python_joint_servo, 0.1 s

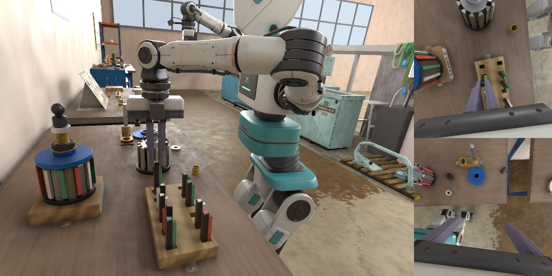R joints -8 126 36 96 -49 107 -153, 350 -368 349, 0 0 -100, 0 -100 0, 128. L joints 124 54 -121 95 -70 86 133, 474 321 149, 0 0 -100, -99 -13 0, 12. Torso joints 342. Base. Camera 446 897 419, -16 -93 -33, -99 15 6
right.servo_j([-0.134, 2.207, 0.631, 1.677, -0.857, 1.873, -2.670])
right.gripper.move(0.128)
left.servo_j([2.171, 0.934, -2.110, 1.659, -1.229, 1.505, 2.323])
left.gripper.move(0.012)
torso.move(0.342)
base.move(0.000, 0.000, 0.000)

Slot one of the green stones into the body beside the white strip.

right.servo_j([-0.133, 2.206, 0.630, 1.677, -0.858, 1.874, -2.671])
left.servo_j([2.168, 0.873, -2.057, 1.650, -1.200, 1.536, 2.173])
left.gripper.move(0.007)
